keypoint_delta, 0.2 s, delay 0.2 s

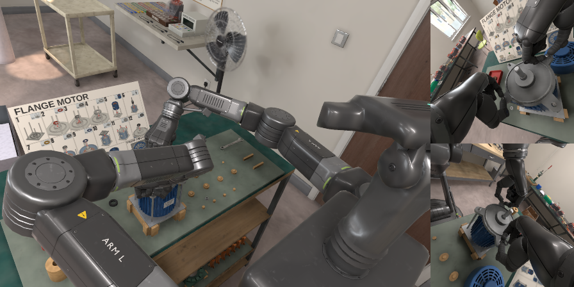R -60 623 658, -1 100 -4, -37 -4 -93, 1, tips 17 34 106, 18 57 108, 6 43 69, -10 41 61, -21 39 55. L -70 622 513, -1 100 0, 96 1 -28, 0, tips 18 -34 106, 19 -55 108, 7 -44 69, -10 -40 61, -21 -39 56. Base. Camera 1664, 11 62 77, 99 -17 0

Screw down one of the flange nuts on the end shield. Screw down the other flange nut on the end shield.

R502500498505500497490501522t502512494i502490494m500500497r500500497l500501497 L501501499485501501508500517t501492496i501508495m500500495r500500497l501499497 B500500500
